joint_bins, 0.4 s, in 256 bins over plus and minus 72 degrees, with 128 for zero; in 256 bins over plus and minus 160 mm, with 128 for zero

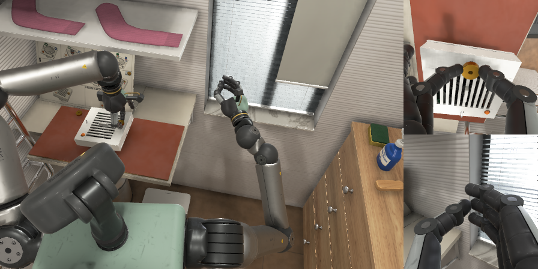R joints 19 37 9 129 -37 -32 149, 636 -261 230, 95 30 10, 30 -95 7, 0, tips 0 -8 144, 23 2 146, 0 6 147, -23 2 146. L joints 140 17 -123 95 -71 45 159, 524 101 140, 1 0 -100, -100 6 0, 19, tips 0 20 145, 23 -78 145, 0 -17 146, -23 -84 143. Torso joints 565. Base. Camera -184 -181 944, 63 -1 -77, 2 -100 2

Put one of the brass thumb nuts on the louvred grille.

128 128 128 128 128 128 128 0 128 128 128 128 128 128 128 128 128 128 128 128 128 128 128 128 128 128 128 10 128 128 128 128 128 128 128 128 128 128 128 128 128 128 128 128
